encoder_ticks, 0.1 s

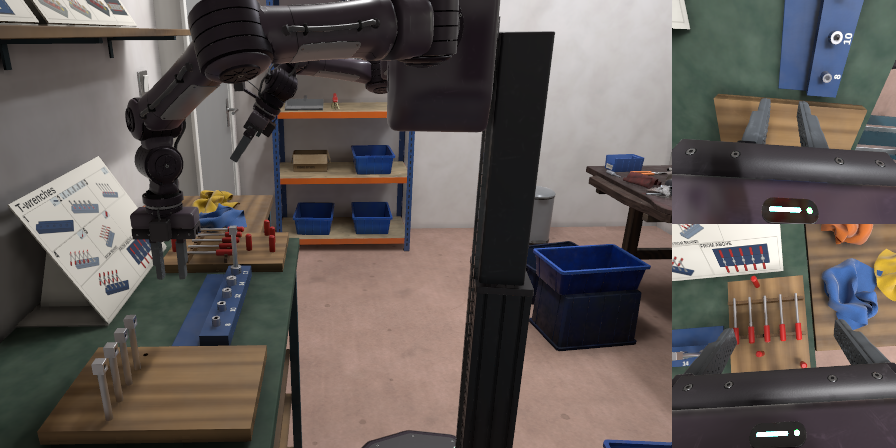R joints 39 59 -41 114 -67 -37 109, 544 -233 274, 56 10 -82, 18 -98 0, 110. L joints 89 40 -116 84 -64 1 54, 518 250 151, 0 1 -100, -98 -17 0, 30. Torso joints 916. Base. Camera 71 1086 568, 15 -93 -34, -99 -16 -1
2496,2716,1577,3341,1286,1622,3283,110,3058,2509,733,2999,1324,2064,2659,30,916,0,0,2048

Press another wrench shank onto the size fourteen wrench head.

2496,2715,1577,3340,1286,1621,3283,110,3076,2551,700,2960,1341,2099,2583,30,916,0,0,2048
